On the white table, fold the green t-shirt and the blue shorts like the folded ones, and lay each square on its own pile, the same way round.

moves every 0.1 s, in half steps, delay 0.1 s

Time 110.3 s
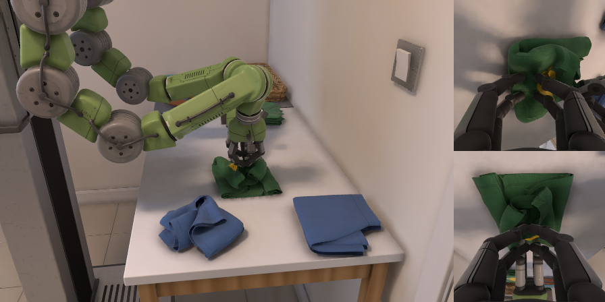C527 R509624477495593537401499488000t519493646i518506646m482507645r482494646e440589439 L507634495505591458511458410014t519515647i518485646m482485647r482515646e428588530

R498514501502500499500 Li500500501
R498516501 Lm500499500
R497516499t500509496i500488494m500488494r500512494 L499502498
R497516499t500519490i500473484m500473484r500527484
R499514498t500528482i500462471m500461471r500539471
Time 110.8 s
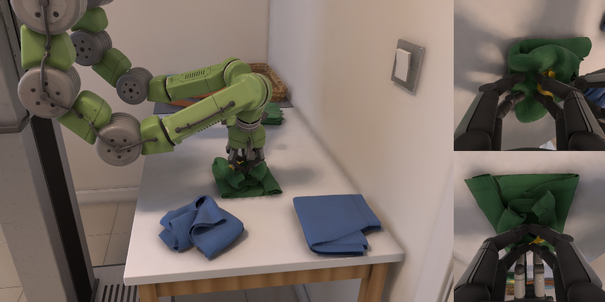C527 R508628477495592538401499488000t519494646i518505646m482506645r482495645e439591439 L507634495505591458511458410013t519515647i518486647m482486646r482515646e428588530

R499512498m500462472
R499510498t500527482 L499502498
R499506496t500524485i500466476m500466477r500534476
R499502496t500513494i500481490m500481490r500519490 L497502499i500498500m500498501
R499500496t500496500i500503500m500503500r500497500 L497502499
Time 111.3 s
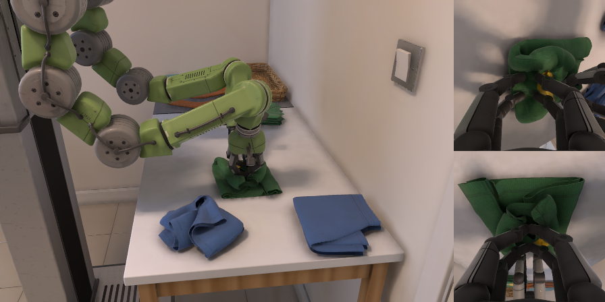C527 R509631476495593538401500488000t519495645i518504645m482505645r482496645e438592438 L507634495505591458511458410013t519515647i518486647m482486646r482515646e428588530

R501500494t500494502i500506502m500505502r500494502
R501500494t500492501i500509501m500508501r500491501 L499504498i500498501
R498500494t500495501i500506501m500506501r500494501
R498498494t500495500i500507500m500507500r500493500 L497502499
R501498494t500497500i500504500m500504500r500496500
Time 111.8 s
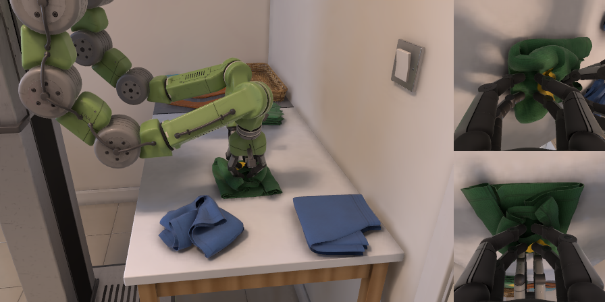C527 R509631475495592538401500488010t519487647i518512647m482512646r482487646e438592438 L507634495505591458511458410013t519515647i518485646m482485646r482515646e428589530

R501500494t500495500i500506500m500505500r500495500 Li500498501
R501500494i500504500 L499504498m500498501
R499500496t500495500i500506500m500506500r500494500
R499498496i500504500m500504500r500496500
R501498494t500495500i500506500m500506500r500494500
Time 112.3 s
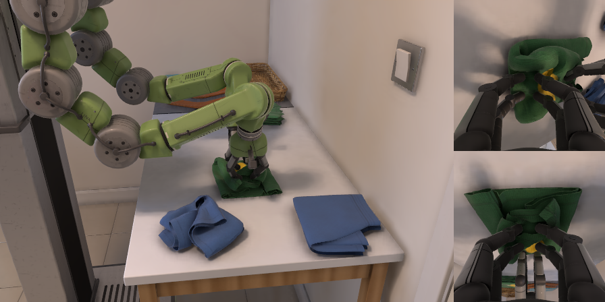C527 R509631473495592538401500488023t519480647i518519646m482519646r482481646e439591438 L507634495505591458511458410013t519515647i518485646m482485646r482515646e428589530

R501500494i500504500m500503500r500497500
R501500494t500495500i500506500m500505500r500495500
R499500496i500503500
R501498494t500495500i500505500m500506500r500494500 Lm500497501
R500500493m500504500r500496500
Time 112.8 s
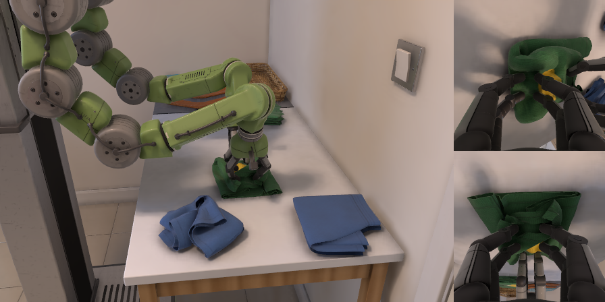C527 R510631472495592538401500488035t519475647i518525646m482525646r482475646e439591438 L507635495505591458511458410013t519515647i518485646m482485646r482515646e428589530

R500500493t500495500i500506500m500505500r500495500 Li500497501
R499500496i500504500
R499498496t500495500i500505500m500505500r500495500
R499498496
R499500496t500495500i500505500m500505500r500494500
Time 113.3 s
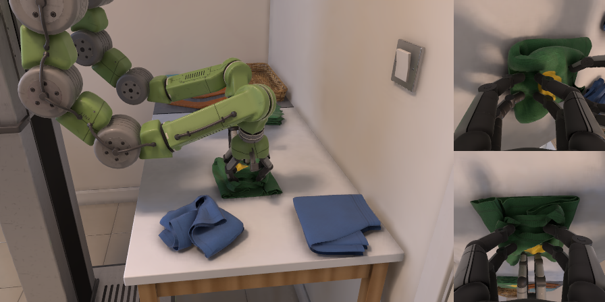C527 R510631470495593538401500488047t519469647i518531647m482531646r482469646e439591437 L507634495505591458511458410014t519515647i518485647m482485646r482515646e428589530

R501500494r500497500
R501500494t500495500i500506500m500505500r500495500
R499500496i500504500
R499500496t500495500i500506500m500506500r500494500
R501498494t500492500i500509500m500509500r500491500
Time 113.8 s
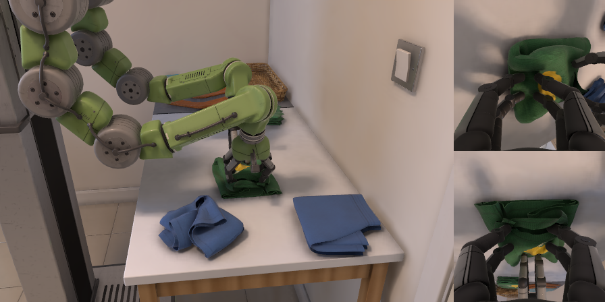C527 R511632469495592538401500488060t518462647i518538646m482538646r482462646e439591437 L507634495505591458511458410014t519515647i518485647m482485646r482515646e428589530

R499498496
Ri500505500
hold
hold
hold
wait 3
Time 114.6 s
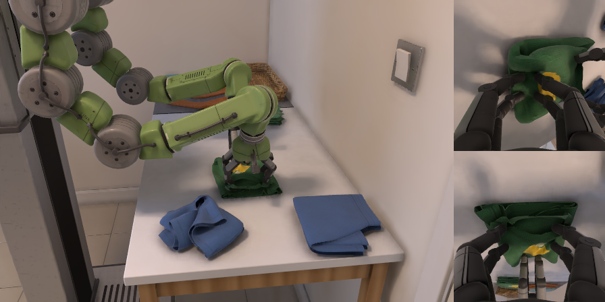C527 R511632468495593538401500488074t519455647i518545647m482546646r482454646e439591437 L507634495505591458511458410014t519515647i518485647m482485646r482515646e428589530

R502500499t500497500i500503500m500502500r500498500 Lm500497502
R504500499
R504500499t500496500i500505500m500504500r500496500
R503500498t500498500i500503500m500502500r500498500
R503500498t500496500i500505500m500504500r500496500
R504500499499500498500t500498500i500502500m500502500r500498500
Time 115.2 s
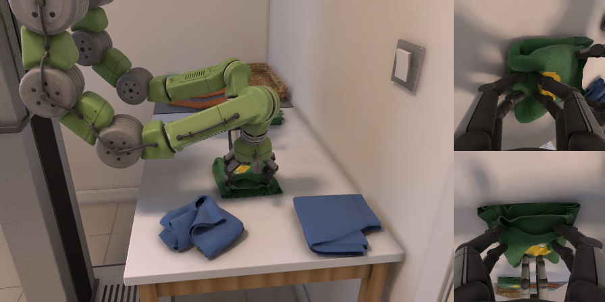C527 R512632468495592538401500488081t519451647i518549647m482549646r482451647e440591437 L507634495505591458511458410014t519515647i518485647m482485647r482515646e428588530

R504500499t500495500i500505500m500505500r500495500 Li500498502m500497501
R504500499t500498500i500502500m500502500r500498500
R504500499t500495500i500505500m500505500r500495500
R503500498 Li500498501m500497500
R506498498 L497504499
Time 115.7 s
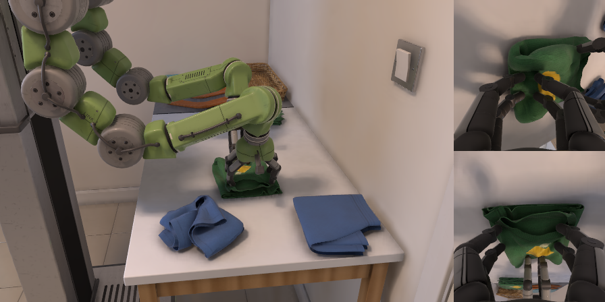C527 R514632468495593537401500488092t519446647i518554647m482554647r482446647e442591437 L507634495505591458511458410013t519515647i518485647m482485647r482515646e428588530

R511494498
R511490498
R508488497 Li500497500
R504486495 Lm500498501
R501482494
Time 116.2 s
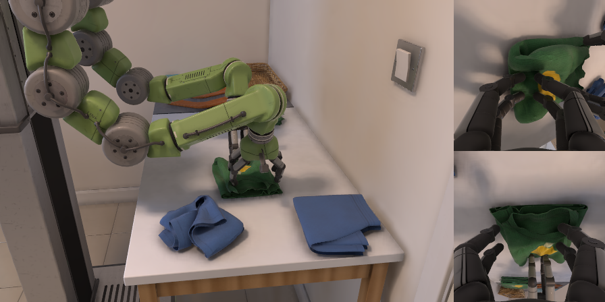C527 R516630467496593537401500488095t519444647i518555647m482556646r482444647e444589437 L507634495505591458511458410013t519515647i518485647m482485646r482515646e428589530

R501478494
R502476492 L498502501
R501478490
R499478491 L497504499
R497480492
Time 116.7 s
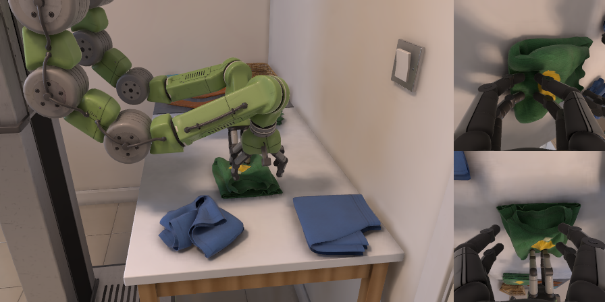C527 R517624465496593537401500488095t519444647i518555647m482556646r482444647e446587436 L507634495505591458511458410014t519515647i518485646m482485646r482515646e428589530

R497480492
R497482492
R497484492
R497486492 Lm500498502
R497488492
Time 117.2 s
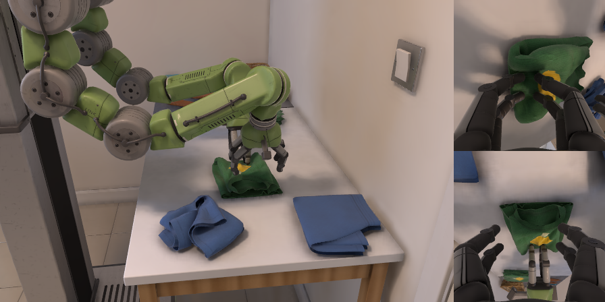C527 R517620463496593537401500488095t519444647i518555647m482556646r482444647e446585436 L507634495505591458511458410014t519515647i518485646m482485646r482515646e428589530

hold
hold
hold
R498494487497500499500 L498500501t500502500i500496501m500495500r500502500
R497486473495500496500 L497494502503500501500t500503500i500495501m500494500r500503500
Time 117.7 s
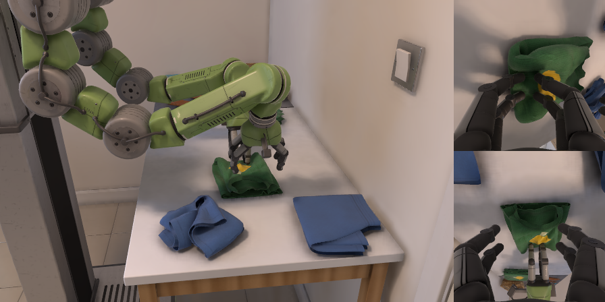C527 R516618462496593537401500488095t519444647i518555647m482556646r482444647e446584436 L507634495505591458511458410014t519515647i518485646m482485647r482515646e428588530

R497482466494500494500 L497490502t500504500i500492501m500492500r500504500
R496482462494500494500 L498488504504498499500t500502500i500494501
R496482457493502493500 L497486507504498499500t500505500i500491500m500491500r500505500
R496480455493502493500e486478493 L497486507504500499500t500503500i500494500m500495500r500503500e502500499
R496480450490500492500 L497486507506500501500t500506500m500496500r500506500
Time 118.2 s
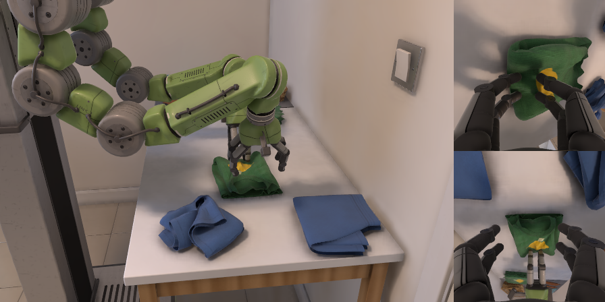C527 R516614451501595532401505489095t519444647i518555647m482556646r482444647e443581434 L507632496505592461512461409028t519520647i518477647m482476647r482520646e428588530

R495480446490500492500 L497486507506498501500i500499500m500499500
R495482446490502492500 L497490507506498501500
R496484443487502492500 L497490507506498501500m500501500
R494486441487500492500 L497492507506498501500i500501500
R493486442487500492500 L497494507507498500500
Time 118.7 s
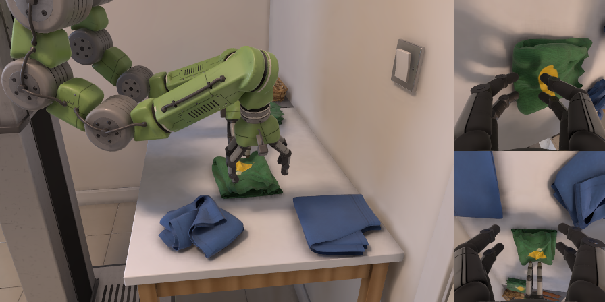C527 R516609435509597522401512488095t519444647i518555647m482556646r482444647e439577431 L506629498505594466514466407035t519525647i518474647m482474647r482525646e429587529

R493486442486502493500 L496494508508498502500
R494488444486502493500 L496494508508498502500
R493490447487502494500 L496496508507498500500
R493490450488502493500 L497498507506498501500
R493492454488502493500 L497496507506500501500
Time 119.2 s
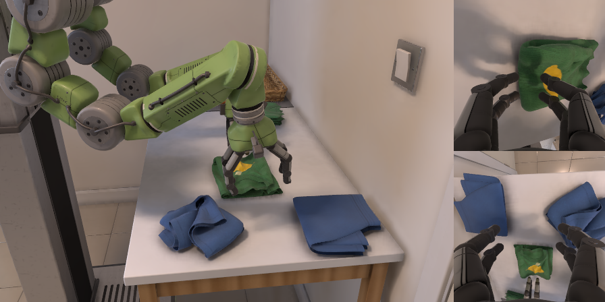C527 R515606419516598511402517488095t519444647i518555647m482556646r482444647e436577430 L506628500505596473516473405034t519525647i518475647m482475647r482525646e429586529

R492494460489500495500 L497496507506500501500
R493496464491500497500 L496498505506498501500
R493496468492502496500 L496498505
R496498483
hold
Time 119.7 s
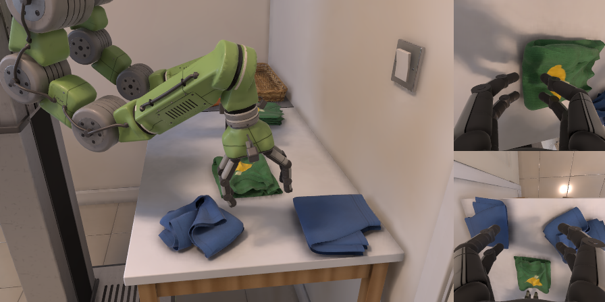C527 R513605409521598503403521488095t519444647i518555647m482556646r482444647e435577429 L505627501504597477517477404034t519525647i518475647m482475647r482525646e429585529

hold
R498498501
L498500501t500499500i500502500m500501500
L499504498503500501500t500496499i500507498m500507498r500494499
L498506497t500497500i500503500m500503500r500498500
L498510497t500496499i500506498m500506498r500495499
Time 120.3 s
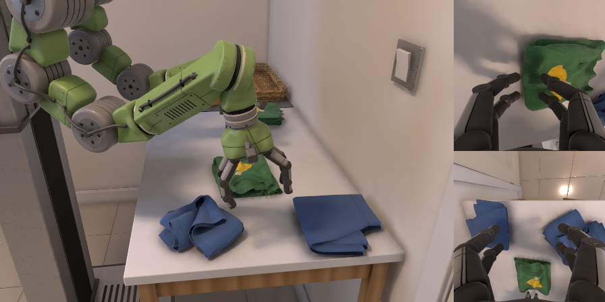C527 R514605409521598503403521488095t519444647i518555647m482556646r482444647e435577429 L505628501504598478517478404029t519523646i518478646m482478646r482523646e429585528

L496512498502500499500t500491497i500513496m500512496r500488496
L497514499504500499500t500501500i500499500m500499500r500500501
L497516499t500503501
L497516499503500501500t500505502
L497516499503500501500i500496501
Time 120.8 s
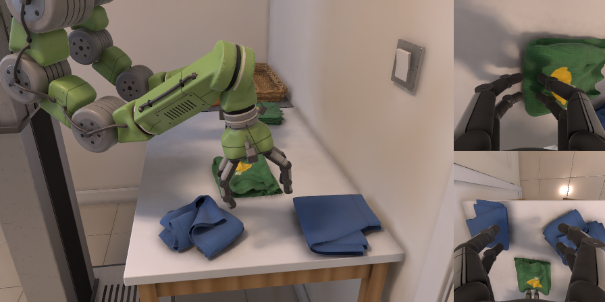C527 R514605409521598503403521488095t519444647i518555647m482556646r482444647e435577429 L505632501503598481517480403025t519521646i518481646m482480646r482520647e429586528

L498514501r500501500
L498512501
L498512501
L499510498
hold
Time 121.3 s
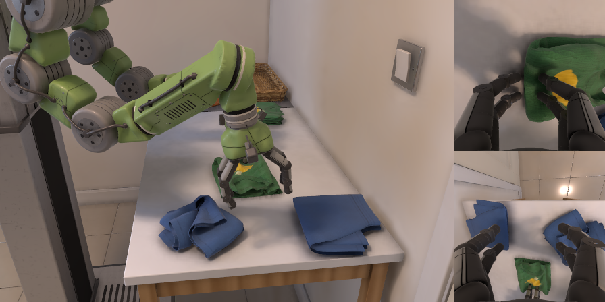C527 R514605409521598503403521488095t519444647i518555647m482556646r482444647e435577429 L505636501503598482517481403028t519522647i518478646m482479646r482522647e429587528

L498502501
Lr500501500
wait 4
L498502501
L498504501
hold
hold
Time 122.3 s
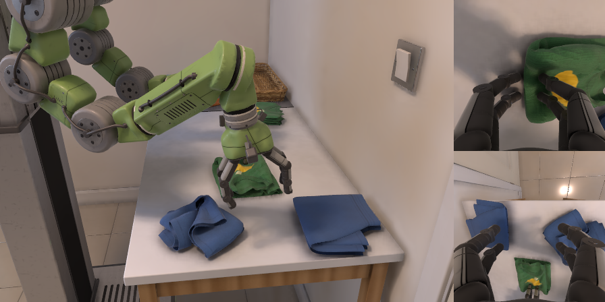C527 R513605409521598503403521488095t519444647i518555647m482556646r482444647e435577429 L505636500503598481517481403028t519522647i518478646m482479646r482522646e429587528

hold
hold
L498504501r500501501
hold
hold
Lt499499500
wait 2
L497504499497500499500t500497499i500504499m500503499r500496499
L497506499492498498500t501490497i500514496m500513496r500486496
L497506499489498498500t501481493i500526489m500526490r500474489
L497504499489500498500t500474487i500536480m500536481r500463480
L499502498491500497500t500477488i500530482m500531482r500468481
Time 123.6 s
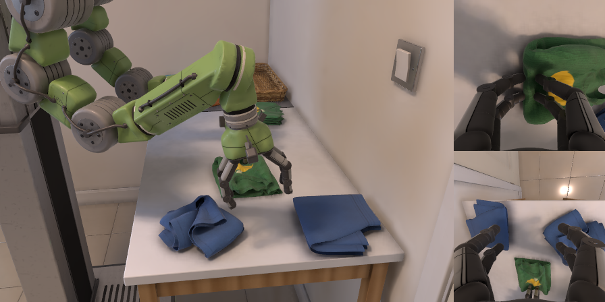C527 R514605409521598503403521488095t519444647i518555647m482556646r482444647e435577429 L505637500504597476518476405006t518513644i518490643m482489643r482511643e428588529

L499502498492500498500t500482492i500523488m500524488r500475487
L498502497490500499500t500479489i500527484m500528484r500471483
L498504497489500498500
L498504497489500498500t500478487i500530481m500530481r500469480
L496504498489500498500
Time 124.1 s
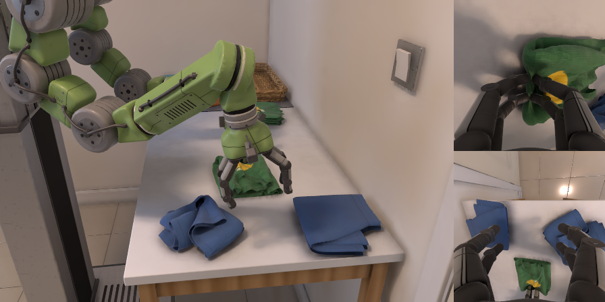C527 R514605409521598503403521488095t519444647i518555647m482556646r482444647e435577429 L506637499506594466517465408000t518509643i518493642m482493642r482508642e426590530

L497504499t500477487
L497504499497500499500
hold
L497506499
Lr500468480
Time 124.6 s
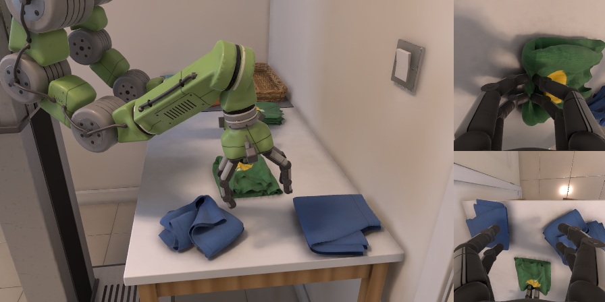C527 R513605409521598503403521488095t519444647i518555647m482556646r482444647e435577429 L506637498507592462516461409000t519509644i518493642m482493642r482508642e425590530

L497504499
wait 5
L497506499m500531481
hold
hold
hold
hold
L497496499
L496492498498500501500
L496490498m500531480
L497486499i500531481
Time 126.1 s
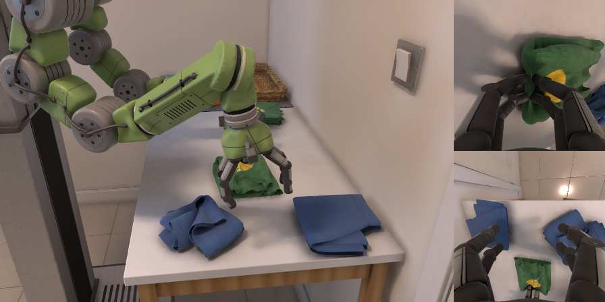C527 R514605409521598503403521488095t519444647i518555647m482556646r482444647e435577429 L506636498507592461517461410000t519509644i518493642m482492643r482508643e425590530

L498482501497500499500
L497478499
L498476501497500499500
L498476501497500499500t500476486i500531480
L498476501497500499500
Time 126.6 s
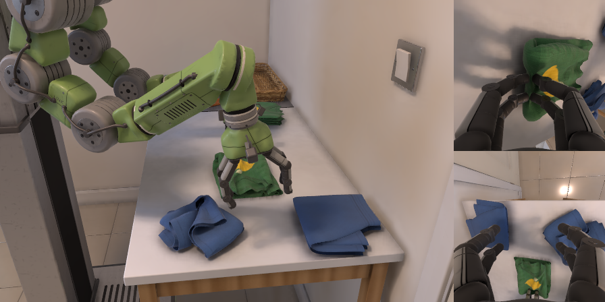C527 R514605409521598503403521488095t519444647i518555647m482556646r482444647e435577429 L505630498507591459517459410000t519510644i518494643m482493643r482508643e426589531

L500476500497500499500
L499476503
L498474504498498501500
L498474504
L499474503499498498500
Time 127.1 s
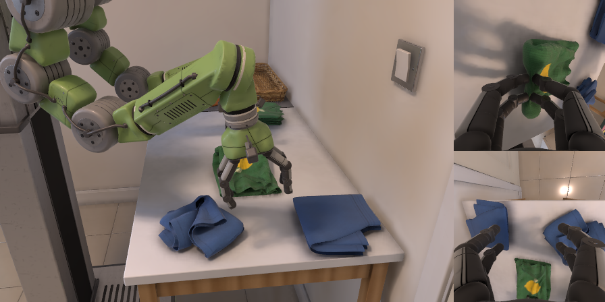C527 R514605409521598503403521488095t519444647i518555647m482556646r482444647e435577429 L506624498507590458518457411000t519510644i518494643m482493643r482508643e427587531

L501476504499498498500
L499474506498498501500
L499476506498498501500
L499478506497498499500
L499478506499498498500
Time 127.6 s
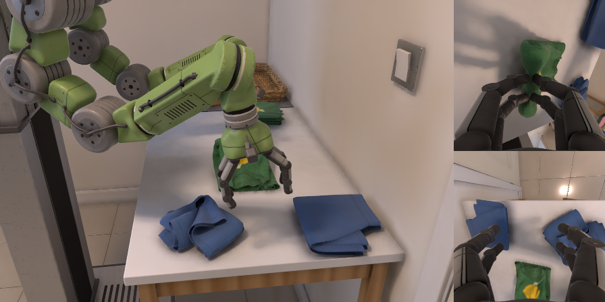C527 R514605409521598503403521488095t519444647i518555647m482556646r482444647e435577429 L506618499509590457519456412000t519510644i518494643m482493643r482508643e427586531

L499478506
L502480506500498500500
L501484504498498501500
L499486506
L499486506
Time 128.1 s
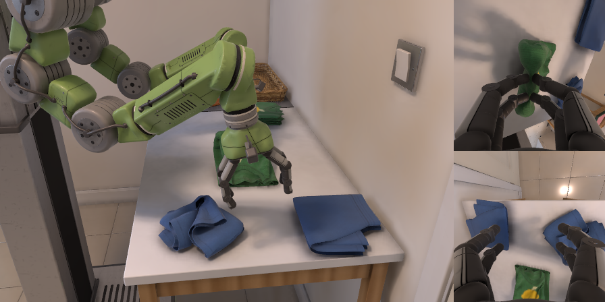C527 R514605409521598503403521488095t519444647i518555647m482556646r482444647e435577429 L506613500509589456520455413000t519510644i518494643m482493643r482508643e428585531

L499490503499500498500
hold
hold
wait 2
L498490501500496500500
L498480504499492498500
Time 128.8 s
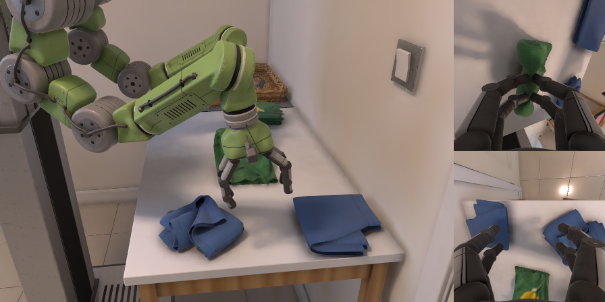C527 R514605409521598503403521488095t519444647i518555647m482556646r482444647e435577429 L507612501510589456520455413000t519510644i518494643m482492643r482508643e429584532

L498474504499492498500
L498472504497492499500
L499472506497492499500
L500474507498492501500
L501472509500492500500
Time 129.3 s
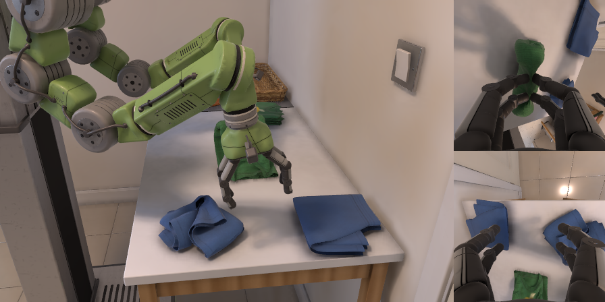C527 R514605409521598503403521488095t519444647i518555647m482556646r482444647e435577429 L507604502514588455527453416000t518510644i518494643m482493643r482508643e429583532

L503470508499490498500
L501472509497490499500
L501470512497490499500
L501472512497490499500
L503474512499488498500
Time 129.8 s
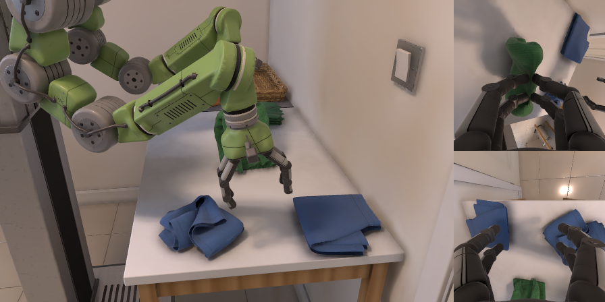C527 R514605409521598503403521488095t519444647i518555647m482556646r482444647e435577429 L508597504519588455535452420000t518510644i518494643m482493643r482508643e430581533

L504474514499488498500
L503476515497488499500
L502478518499486498500
L503478519499484498500
L506478523499482498500
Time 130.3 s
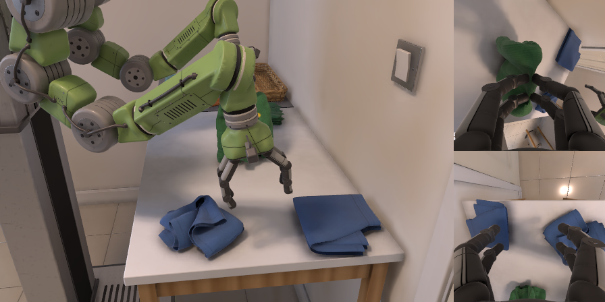C527 R514605409521598503403521488095t519444647i518555647m482556646r482444647e435577429 L510590509525587457544450425000t518510644i518494643m482492643r482508643e430580534

L506476527499482498500
L508478531499482498500
L508480533500482500500
L509480535500482500500
L511480538499480498500
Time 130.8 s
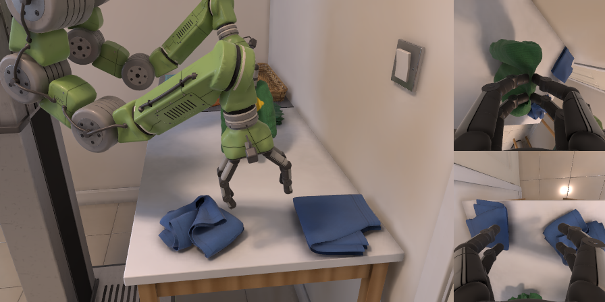C527 R514605409521598503403521488095t519444647i518555647m482556646r482444647e435577429 L512585517533586461555449434000t518510644i518494643m482492643r482508643e431578535

L512480540499480498500
L511482541499480498500
L511484541499480498500
L511486541500480500500
L512490540500480500500
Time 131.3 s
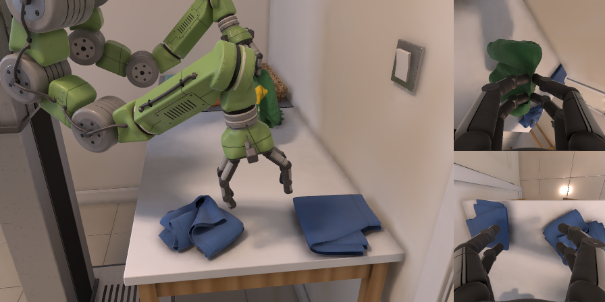C527 R514605409521598503403521488095t519444647i518555647m482556646r482444647e435577429 L516580528541585467566448447000t518510644i518494643m482492643r482508643e434577538

L512492540499480498500
L512494540501482497500
L512496540502484499500
L511496538500486500500
L512496540500486500500
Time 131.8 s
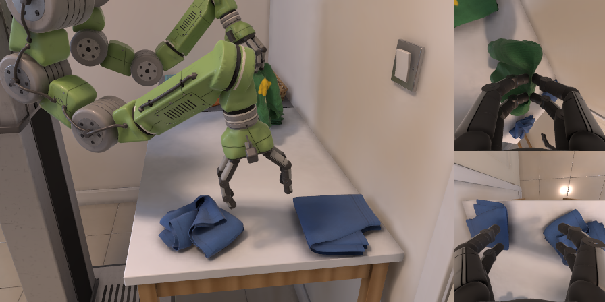C527 R514605409521598503403521488095t519444647i518555647m482556646r482444647e435577429 L520579538546585474573447457000t518510644i518494643m482492643r482508643e435577540

L514496539502486499500
L514496539502486499500
L513496537500486500500
L514496539500488500500
L514496539500488500500
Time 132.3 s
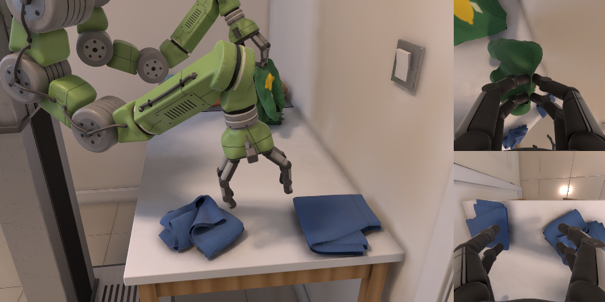C527 R514605409521598503403521488095t519444647i518555647m482556646r482444647e435577429 L525578550549585480579447468000t518510644i518494643m482492643r482508643e440576544

L513496537502486499500
L513496537502486499500
L513498537500486500500
L513496537500488500500
L512498535502488499500
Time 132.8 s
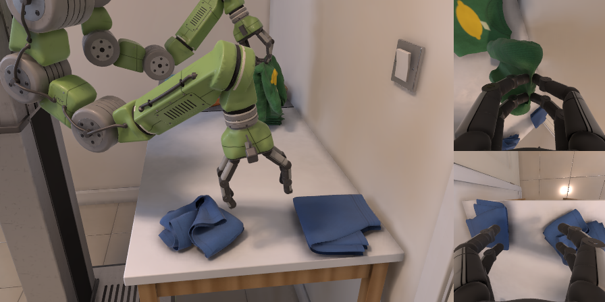C527 R514605409521598503403521488095t519444647i518555647m482556646r482444647e435577429 L529578561551585486582447478000t518510644i518494643m482492643r482508643e443574548

L511498534502488499500
L511498534500488500500
L511498534500488500500
L511498534501490497500
L509498532502492499500
